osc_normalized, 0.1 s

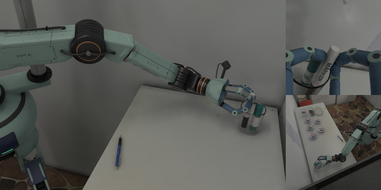R 390 767 131, 86 51 -1, 50 -86 -7, 12, tips 0 -21 133, 11 6 130, -5 7 133. Camera 855 135 671, -72 37 -59, 46 89 0

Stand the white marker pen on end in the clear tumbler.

[0.000, 0.000, 0.000, 0.000, 0.000, 0.000, 0.83, 0.000, -0.019, 0.006, 0.002, 0.018, 0.001, -0.013, 0.019, 0.006]
